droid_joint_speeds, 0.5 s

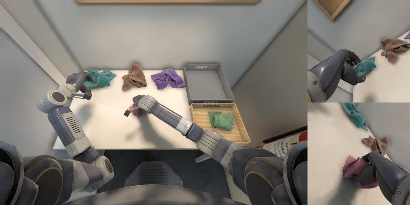R joints -1 30 -57 71 6 -54 30, 487 94 819, 2 1 -100, 87 49 2, 23, tips 16 27 124, 21 66 125, 4 65 125, -13 61 122, -28 62 110. L joints 6 11 26 108 28 -65 -34, 524 337 1000, 42 0 -91, -91 0 -42, 45, tips 15 -17 124, 21 -76 126, 4 -77 125, -13 -77 122, -28 -79 109. Torso joints 661. Base. Head 0 58. Camera 102 1 1508, 53 0 -85, 0 -100 0

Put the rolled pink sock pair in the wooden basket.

[0.06, 0.05, -0.03, 0.20, 0.06, -0.21, -0.01, 0.78, 0.000, 0.000, 0.000, 0.000, 0.000, 0.000, 0.000, 0.000, 0.000, 0.000, 0.000, 0.000, 0.000, 0.000, 0.000, 0.00, 0.00, 0.00, 0.00, 0.00, 0.00, 0.00, 0.53, 0.000, 0.000, 0.000, 0.000, 0.000, 0.000, 0.000, 0.000, 0.000, 0.000, 0.000, 0.000, 0.000, 0.000, 0.000, 0.000, 0.000, 0.000, 0.000, 0.00, 0.00]
